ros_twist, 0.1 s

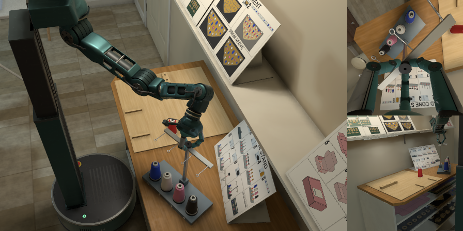R 425 -458 322, 0 0 -100, 77 64 0, 23, tips 0 -19 151, 17 10 151, -18 10 152. Base. Camera 90 -1262 1440, 21 64 -74, 96 -28 4

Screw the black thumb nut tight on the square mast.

twist: {linear: {x: 0.000, y: 0.000, z: 0.000}, angular: {x: 0.00, y: 0.00, z: 0.00}}
gripper: {position: 0.009}
thumb: {thumb_x: 0.000, thumb_y: -0.050, thumb_z: 0.020}
index: {index_x: 0.060, index_y: 0.040, index_z: 0.030}
middle: {middle_x: -0.070, middle_y: 0.040, middle_z: 0.030}
cmd_vel: {linear: {x: 0.000, y: 0.000}, angular: {z: 0.00}}
